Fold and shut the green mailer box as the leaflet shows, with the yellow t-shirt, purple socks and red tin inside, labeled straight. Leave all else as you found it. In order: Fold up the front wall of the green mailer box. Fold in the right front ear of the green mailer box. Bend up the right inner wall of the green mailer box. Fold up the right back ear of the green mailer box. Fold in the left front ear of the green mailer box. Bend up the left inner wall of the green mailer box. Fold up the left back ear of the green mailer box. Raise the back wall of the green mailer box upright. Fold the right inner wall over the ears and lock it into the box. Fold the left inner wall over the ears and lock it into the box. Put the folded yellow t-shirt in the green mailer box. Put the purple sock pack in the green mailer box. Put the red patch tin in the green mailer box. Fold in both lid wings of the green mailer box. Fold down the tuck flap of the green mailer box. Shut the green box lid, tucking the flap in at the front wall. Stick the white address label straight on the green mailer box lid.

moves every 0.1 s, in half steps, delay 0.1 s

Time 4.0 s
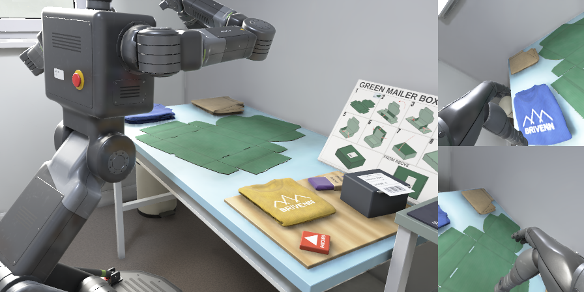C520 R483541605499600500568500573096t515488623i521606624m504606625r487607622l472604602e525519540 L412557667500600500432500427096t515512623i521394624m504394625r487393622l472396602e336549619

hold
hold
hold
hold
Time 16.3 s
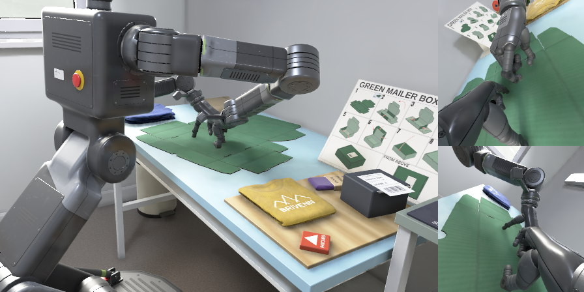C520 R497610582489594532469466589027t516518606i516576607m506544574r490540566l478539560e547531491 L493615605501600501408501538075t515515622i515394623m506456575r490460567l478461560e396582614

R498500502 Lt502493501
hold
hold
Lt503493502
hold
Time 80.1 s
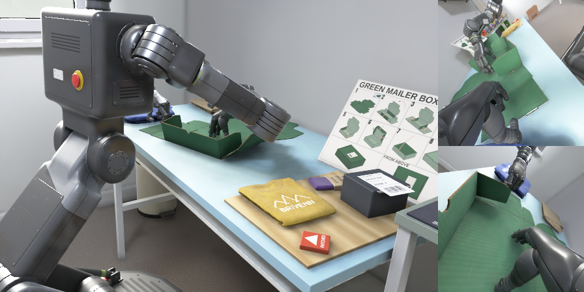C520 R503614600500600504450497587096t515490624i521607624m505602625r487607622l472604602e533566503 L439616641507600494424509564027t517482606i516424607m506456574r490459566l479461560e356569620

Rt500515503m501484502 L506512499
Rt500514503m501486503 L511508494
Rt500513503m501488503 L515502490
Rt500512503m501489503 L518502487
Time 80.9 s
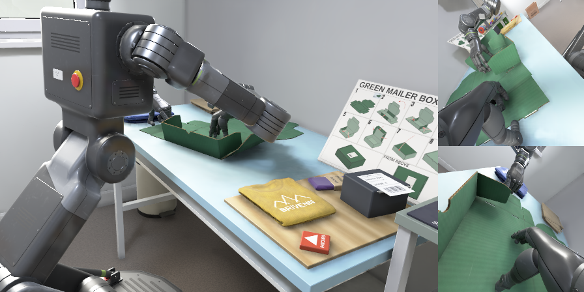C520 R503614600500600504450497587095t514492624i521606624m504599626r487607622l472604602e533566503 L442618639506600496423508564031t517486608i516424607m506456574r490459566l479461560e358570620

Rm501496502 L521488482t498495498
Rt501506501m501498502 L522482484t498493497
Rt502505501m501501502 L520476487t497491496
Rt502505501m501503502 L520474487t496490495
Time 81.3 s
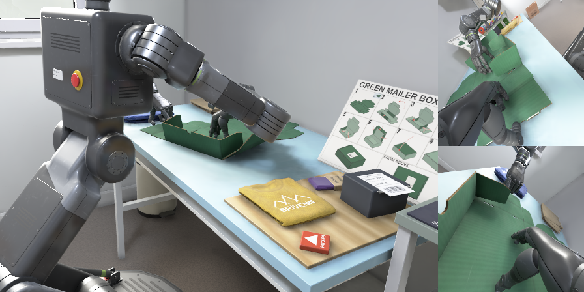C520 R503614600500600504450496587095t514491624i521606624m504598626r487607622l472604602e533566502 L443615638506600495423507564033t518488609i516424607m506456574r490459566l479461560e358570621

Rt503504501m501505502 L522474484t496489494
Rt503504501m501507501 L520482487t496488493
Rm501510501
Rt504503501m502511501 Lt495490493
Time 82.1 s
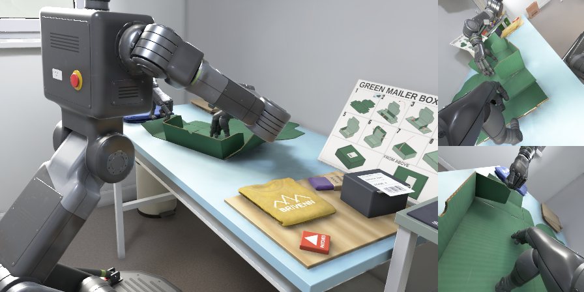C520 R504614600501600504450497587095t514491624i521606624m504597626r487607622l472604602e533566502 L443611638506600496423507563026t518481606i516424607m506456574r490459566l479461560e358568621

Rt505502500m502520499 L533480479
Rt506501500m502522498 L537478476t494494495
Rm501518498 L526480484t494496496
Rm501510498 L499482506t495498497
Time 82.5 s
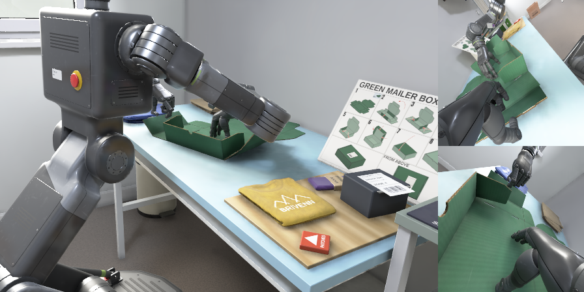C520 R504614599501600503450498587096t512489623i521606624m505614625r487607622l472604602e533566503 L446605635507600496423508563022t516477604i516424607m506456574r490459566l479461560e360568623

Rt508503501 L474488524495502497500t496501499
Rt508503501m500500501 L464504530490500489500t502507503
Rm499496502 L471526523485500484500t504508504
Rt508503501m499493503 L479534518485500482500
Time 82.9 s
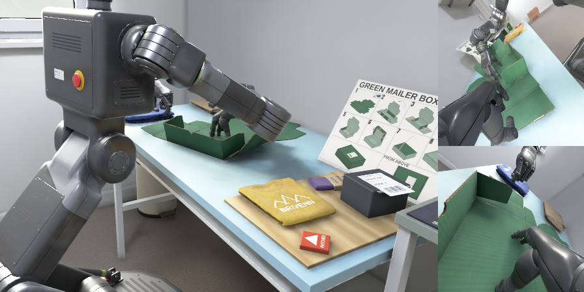C520 R504614599501600501450500586096t513488622i521607624m505621623r487607622l472604602e533566504 L442605639512599491424515563023t513478604i516424607m506456574r490459566l479461560e356567621

Rt509503501m499491503 L484538515488500486500
Ri500499500m499489503 L495546505493500493500
Rt510505501m499487503 L514544496t501500500
Rm499484503 L539528490
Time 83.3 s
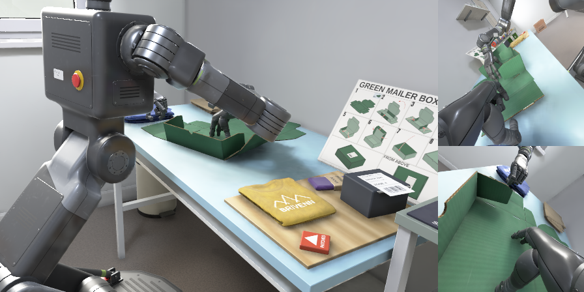C520 R503614600501600502449499586096t513486622i521605624m505619623r487607622l472604602e533566504 L439613641520596483426526562027t516482606i516424607m506456574r490459566l479461560e356571618

Rm499481503 L553502489
Rt511505502m499478504 L546480495
Rm499477504 L535460501
Rm499476504 L532436497t499500500
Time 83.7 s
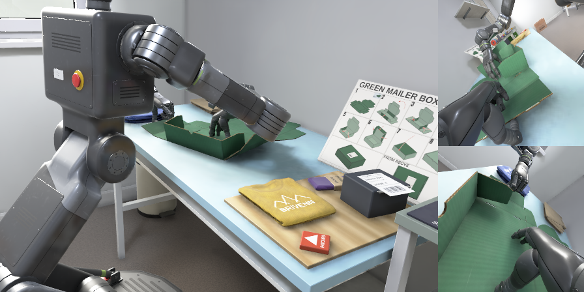C520 R503614600501600502449499586096t514486622i521605624m504616623r487607622l472604602e533566504 L447614640520597483426526562027t517483606i516424607m506456574r490459566l479461560e361573619

Ri501501500m499477504 L537420488
Rt510506502m500477504 L547412476
Ri501501499m500477503 L553420465
Rm500478503 L551438463
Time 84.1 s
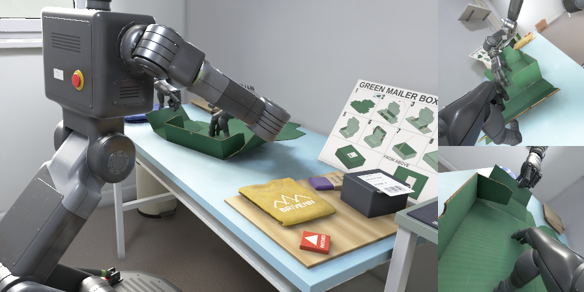C520 R503614600500600503449497586096t516485622i521606624m504608624r487607622l472604602e533566503 L456596636520597484426526562028t516483607i516424607m506456574r490459566l479461560e368569624

Ri500501500m499480503 L545458466e526492512
Rt508506502m499481504 L543466467
Rt507507501m499481504 L545470464t499499499
Rt506507501m499481504 L550478460
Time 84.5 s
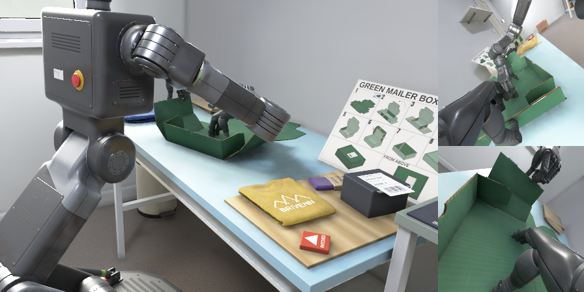C520 R503614600500600504449497586096t518485622i521607624m504606624r487607622l472604602e533566503 L465587629520597484426526562028t516483607i516424607m506456574r490459566l479461560e374568626

Rt506506501m499481504 L552486457
Rt505506501 L554488457
L552494459t500499500
Rt503505501 L552502459
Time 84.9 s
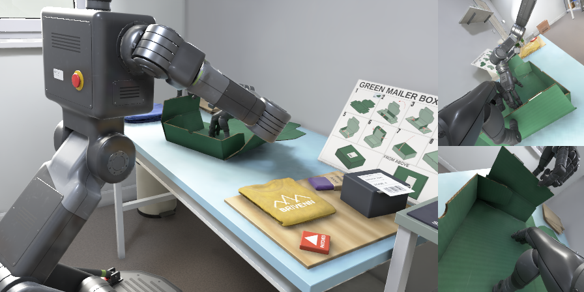C520 R503614600500600504449497586096t518487622i521606624m504607625r487607622l472604602e533566503 L476584620520597484426526562027t516482606i516424607m506456574r490459566l479461560e383570626

Rt502505501 L549510462
Rt502505501 L549514462
Rt501505501 L543514467t501501500
Rt500505501 L525508482
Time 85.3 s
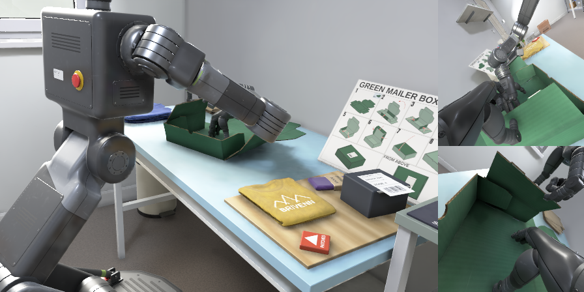C520 R503614600500600504449497586096t518487622i521606624m504606625r487607622l472604602e533566503 L486586612520597484426526562026t516482606i516424607m506456574r490459566l479461560e391572624

hold
hold
hold
Rt500506501
hold
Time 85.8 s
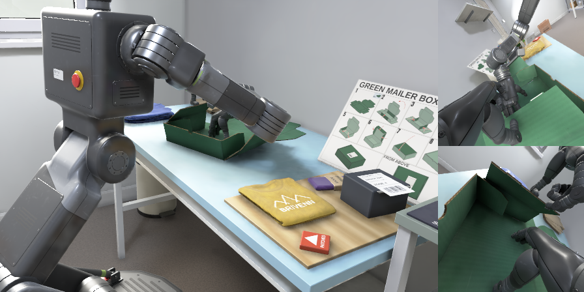C520 R503614600500600504449497586096t518487622i521606624m504607625r487607622l472604602e533566503 L487586610520597484426526562027t516482606i516424607m506456574r490459566l479461560e391572624

hold
Rt499506501
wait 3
Rt499506501
Rt498506501m499480502
Lt500501501
hold
hold
Rt498506501m500481502
hold
hold
Rt497506501
Rm501480503
Lt501500500
hold
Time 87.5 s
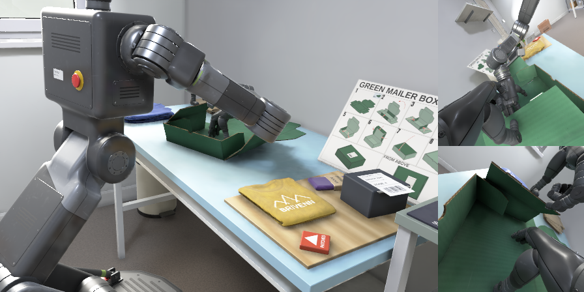C520 R502614600500600503450497586096t517487622i521606624m504607625r487607622l472604602e533566503 L487586610520597484426526562027t516483607i516424607m506456574r490459566l479461560e391572624

hold
Rt496506501
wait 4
Rt495506501 L472496527
L440490554
L424496571t500500499
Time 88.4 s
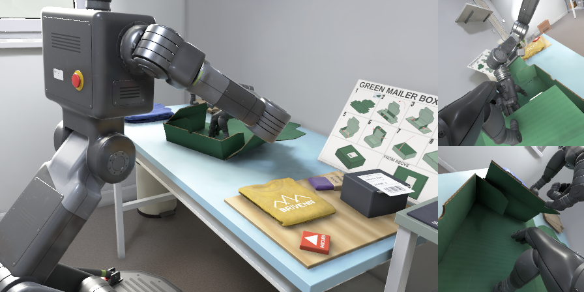C520 R502614600500600503450497587096t517487622i521606624m504607625r487607622l472604602e533566503 L483585614520597484426526562027t517483607i516424607m506456574r490459566l479461560e386571625

L426508571
Rt495507501 L430528568
L438540567t499500500
L453552570
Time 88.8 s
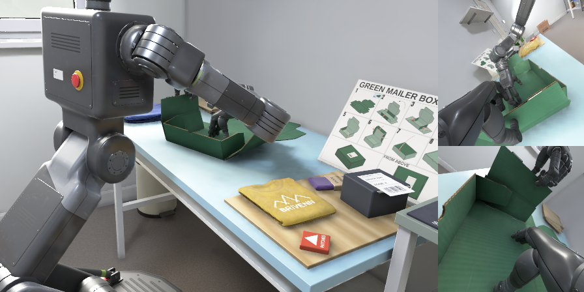C520 R502614600500600504450497587096t516487622i521606624m504606625r487607622l472604602e533566503 L467589628520597484426526562027t517482606i516424607m506456574r490459566l479461560e373569625

Rt495507501m501480503 L470554576502500502500
Rt495506501 L499542583505500507500
Rt495506501 L526524587508500511500
Rt495506501 L545508590510500513500
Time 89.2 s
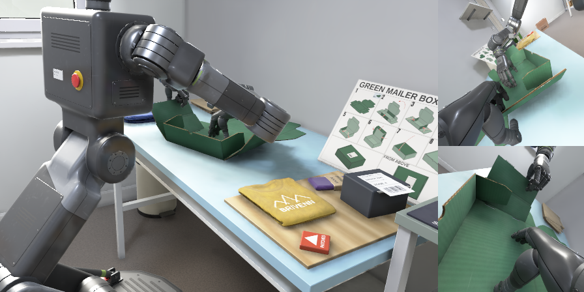C520 R502614600500600504450497587096t516487622i521606624m504606625r487607622l472604602e533566503 L462598645518597485425523562027t516482606i516424607m506456574r490459566l479461560e379567627

L552504587512500514500
Rm501481503 L555522568512500514500
L554550544510498511500
Rt494506501 L542576511507498507500
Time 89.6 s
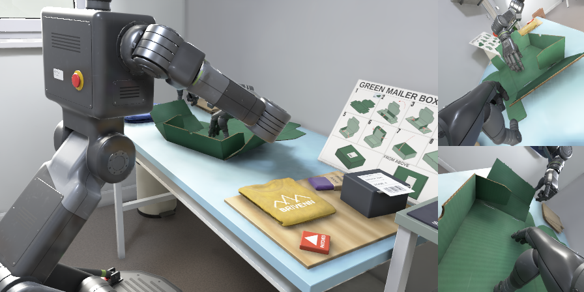C520 R502614600500600504450497587096t516487622i521606624m504606625r487607622l472604602e533566503 L472602661509599492424512564027t516482606i516424607m506456574r490459566l479461560e399560630

L530584485
L518564483
L509534491
L506516497
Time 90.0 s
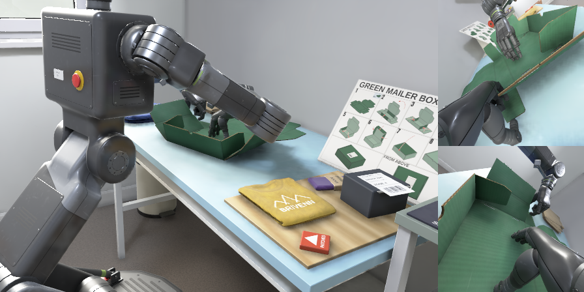C520 R502614600499600504450497587096t516487622i521606624m504606625r487607622l472604602e533566503 L477616660507600494423509564027t516482606i516424607m506456574r490459566l479461560e404563627

Rm500482503 L508514497
L511508494
Rt494506500 L517502489
L518502487
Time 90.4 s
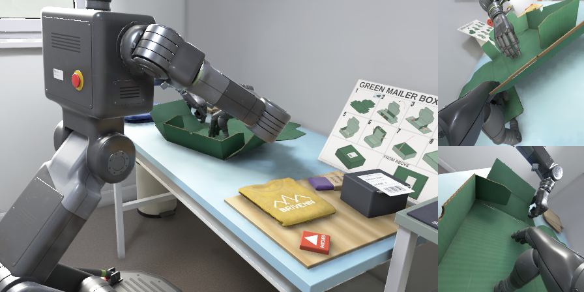C520 R502614600499600504450497587096t515488622i521606624m504606625r487607622l472604602e533566503 L478618658507600495423509563027t516482606i516424607m506456574r490459566l479461560e405564627

Rm501482503 L518500487
Rt494506501 L516492487
L515482490
Rt496506501m501483503 L515468490t500496498
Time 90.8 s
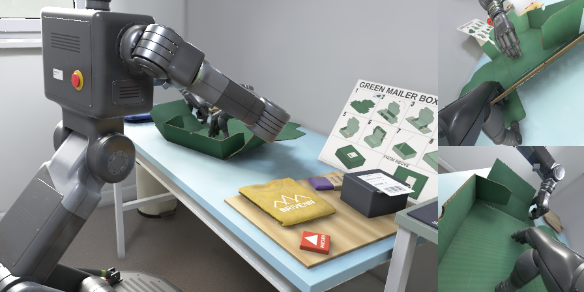C520 R502614600500600504450497587096t514488622i521606624m504605625r487607622l472604602e533566503 L479617657507600495423508563031t516486608i516424607m506456574r490459566l479461560e405564627

Rm501485503 L516458487t500495498e493488509
L521450482t500494497
Rt497506501 L530444475
Rm501486503 L541444467t501494497
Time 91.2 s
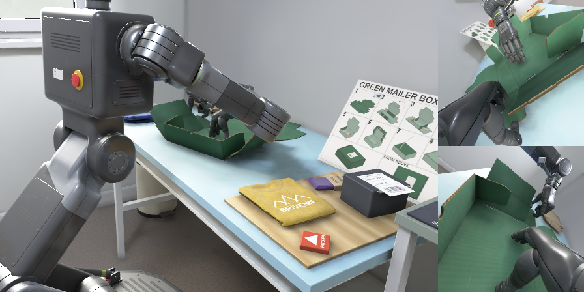C520 R503614600500600504450496587096t513488622i521606624m504603626r487607622l472604602e533566502 L482608656507600495423508563029t515485608i516424607m506456574r490459566l479461560e404561628

Rt498505501m501488503 L550448458
Rt499505501 L559460448t501495498
Rm501489503 L568474443
Rt500505501m501490503 L569494440
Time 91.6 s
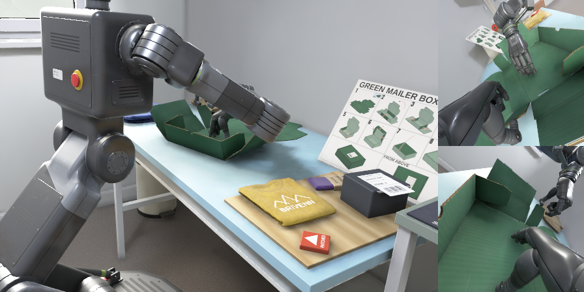C520 R503614600500600504450496587096t513489622i521606624m504603626r487607622l472604602e533566503 L491595648507600496423508563024t516479605i516424607m506456574r490459566l479461560e409559628

L568512445t501501500
Rt501504501m501490502 L563530449t501503501
L559544452t501505502
Rt501503501m501490502 L554556457t500506502
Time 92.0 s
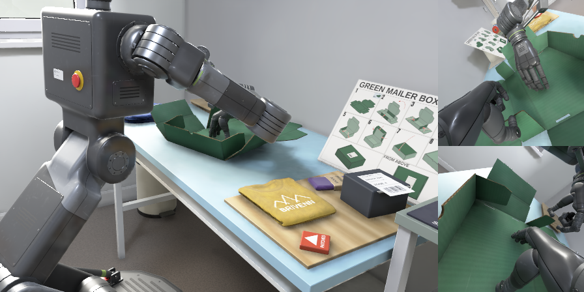C520 R503614600500600504450497587096t513490622i521606624m504605626r487607622l472604602e533566503 L505597637506600495423508564023t517478605i516424607m506456574r490459566l479461560e418561623

Rt501504501 L551554462t500504501
Rt501504501m500492503 L538562470t500503501
Rt502504501 L527564477
Rm500493503 L515544490t499502500
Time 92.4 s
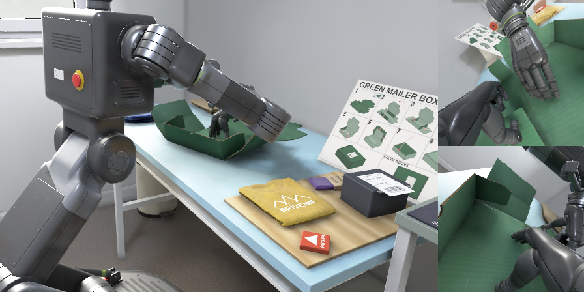C520 R503614600500600504450497587096t514489622i521606624m505604626r487607622l472604602e533566503 L514609629507600495423509564028t517483607i516424607m506456574r490459566l479461560e426563617

Lt499501500
Rm500493502
Rt502503501m499494502
hold
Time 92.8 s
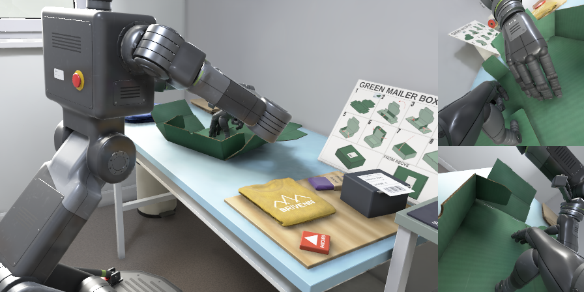C520 R503614600500600504450497586096t514490622i521606624m505604626r487607622l472604602e533566503 L515613628507600495423509564028t516484607i516424607m506456574r490459566l479461560e427564616

Rt503503501 Lt500499500
Rm499495502 L500500500
hold
Rm499496502
Rt504503501
Rm499497503
hold
Rm499498503
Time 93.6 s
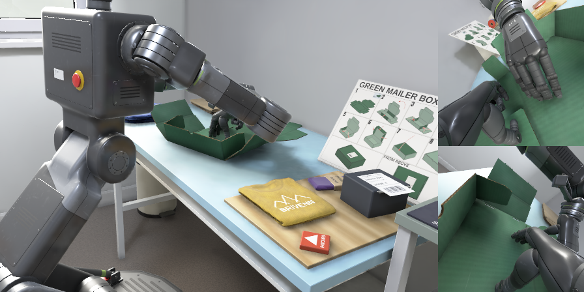C520 R503614600500600503449497586096t514490623i521606624m504605625r487607622l472604602e533566503 L515613628507600495423509563027t516483607i516424607m506456574r490459566l479461560e426564616

Rt504503501
Lt501500499
Rm499498502
Rt505502501m499499502
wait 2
Rm499500501
Rt505501500
Lt499500500
Rm499500501
Rt506502500m498501501
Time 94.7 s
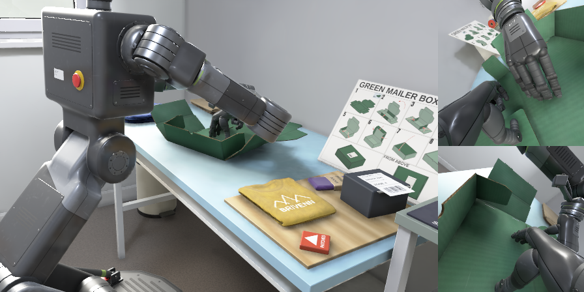C520 R503614600500600503449498586096t515491623i521606624m504606625r487607622l472604602e533566503 L515613628507600495423509563027t516482606i516424607m506456574r490459566l479461560e426564616

Rt506501500m498501502
Lt500501500
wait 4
L506460497500502500500
L509422494e497474521
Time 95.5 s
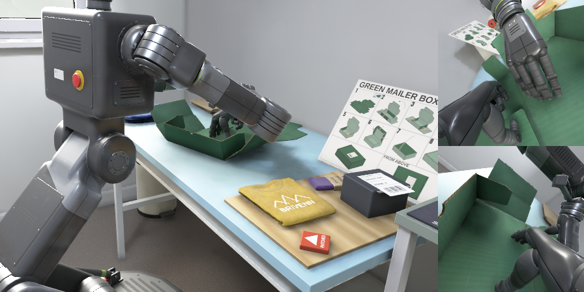C520 R503614600500600503449497586096t515491622i521606624m504606625r487607622l472604602e533566503 L515613628507600495423509564027t516483606i516424607m506456574r490459566l479461560e426563616

L501410516500498500500
Rm498502501 L484426541498494500500
L474440565498492500500
Rt505501500m497502501 L472456575500490500500
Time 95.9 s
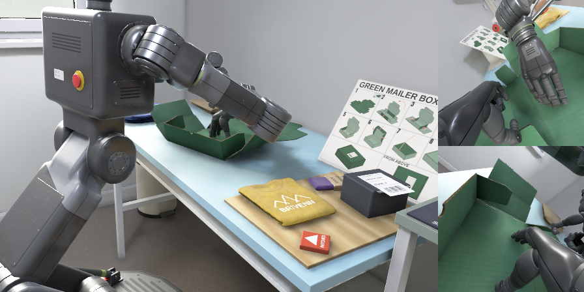C520 R503614599500600503449497586096t515491622i521606624m504606625r487607622l472604602e533566503 L514595632507600495422509562027t516483606i516424607m506456574r490459566l479461560e424556622

L480488580500490500500
L496522574498492498500
L508548551495484495500
L514558526495476493500
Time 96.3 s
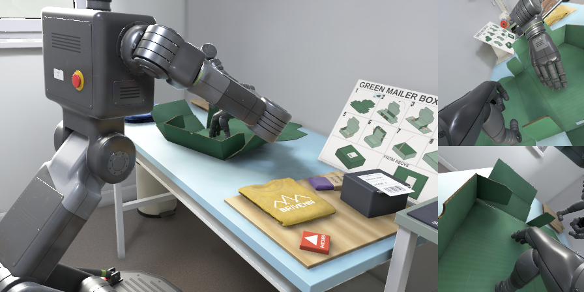C520 R503614599500600503449498586096t515491622i521606624m504606625r487607622l472604602e533566503 L511594648509599494418510556027t516483606i516424607m506456574r490459566l479461560e427551623

Rt505501501 L505544503497484494500
L492514489
Rm498502502 L483492480502502500500
L480482477500504500500
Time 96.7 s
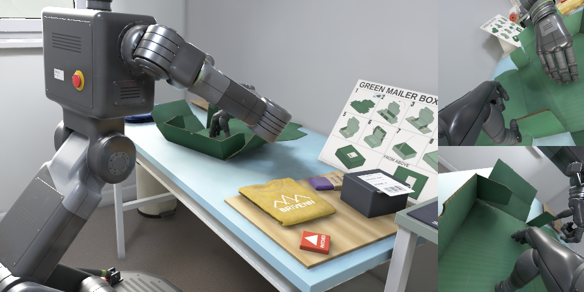C520 R503614599500600503449498586096t515491622i521606624m504606625r487607622l472604602e533566503 L511601648512599493413514548027t516483606i516424607m506456574r490459566l479461560e421558623

Rt504501500 L475476468498508500500t501500500
L467474459498510500500t502500500
Rm497503501 L458478450500510500500t503500500e443524511
Rm497503501 L453484447500510500500t504500500e439524510
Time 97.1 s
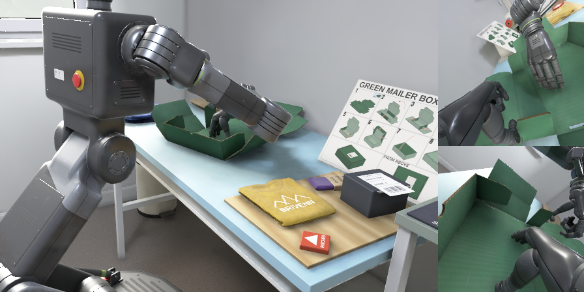C520 R503614600500600503449497586096t515491622i521606624m504606625r487607622l472604602e533566503 L505595640512599493416514553027t513482606i516424607m506456574r490459566l479461560e412562625

Rm497503501 L450496443498510502500t505501500
L452506441498510502500t506501500
L455516444498510500500
Rm498503501 L458524450498510500500t505501500
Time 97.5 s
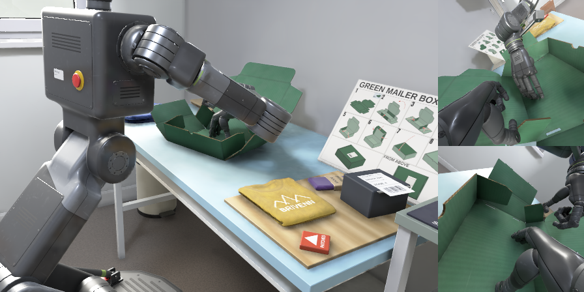C520 R503614599500600503449497586096t514491622i521606624m504606625r487607622l472604602e533566503 L495594629511599493421513560027t515482606i516424607m506456574r490459566l479461560e400568625

L463530457498508500500
Rm498504501 L470532466498506500500
L480530479498504500500
L492524491
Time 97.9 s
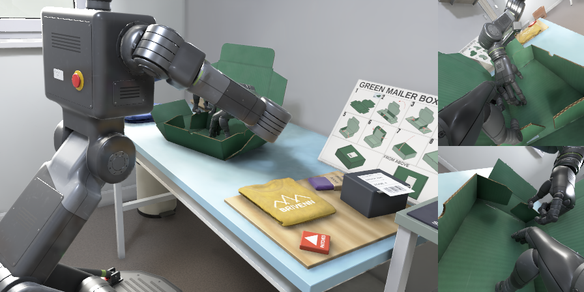C520 R503614599500600503449497586096t514491622i521606624m504606625r487607622l472604602e533566503 L487599620511599492424513564027t518482606i516424607m506456574r490459566l479461560e393572623

L498516498
Lt499501501
hold
Lt498501500
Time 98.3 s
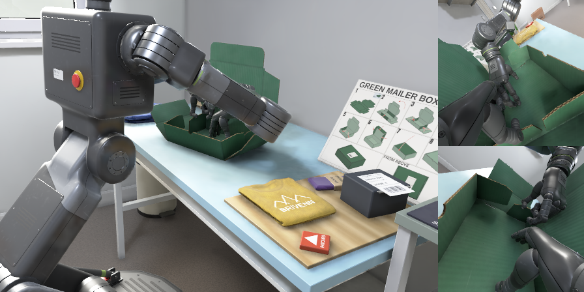C520 R503614599500600503449497586096t514491622i521606624m504606625r487607622l472604602e533566503 L486601618511599492425513564028t519483607i516424607m506456574r490459566l479461560e393573623

Lt497501500
L503510506
L503514506t497500500
L503516506t497500500
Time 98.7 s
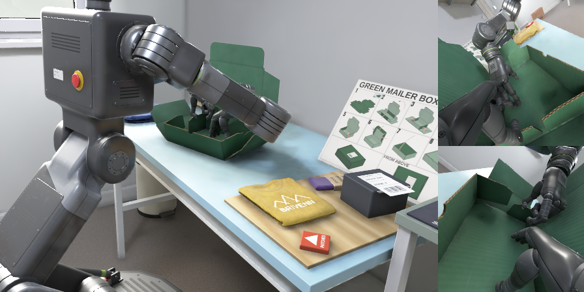C520 R503614599500600503449497586096t514491622i521606624m504607625r487607622l472604602e533566503 L486601618511599492424513564028t518483607i516424607m506456574r490459566l479461560e393573623

hold
Lt497500500
Rm499503501
hold
L503516508t497499500
L503518508
L503520506t496499500
hold
